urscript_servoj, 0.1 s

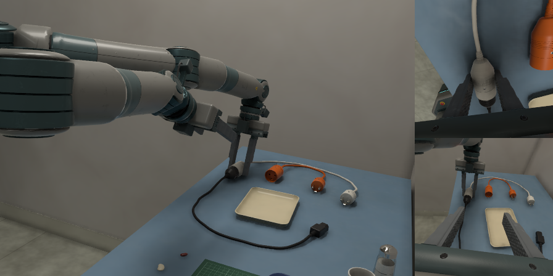R joints 93 -12 -100 82 -119 24 38, 541 440 1026, 17 85 -50, 98 -20 0, 76. L joints 86 35 114 39 77 89 6, 525 747 819, -5 -25 -97, 98 -20 0, 41. Torso joints 679. Camera 857 -525 1330, -31 90 -30, 93 35 7
servoj([1.6275, -0.2137, -1.7379, 1.4326, -2.0685, 0.4254, 0.6645]) # right
rq_move(103) # right
servoj([1.5037, 0.6062, 1.9894, 0.6795, 1.3371, 1.5451, 0.1081]) # left
rq_move(173) # left
set_torso([0.679])

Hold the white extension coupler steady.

servoj([1.6271, -0.2124, -1.7371, 1.4348, -2.0708, 0.4261, 0.6659]) # right
servoj([1.5647, 0.5723, 1.9546, 0.7565, 1.3163, 1.5625, 0.0761]) # left
rq_move(195) # left
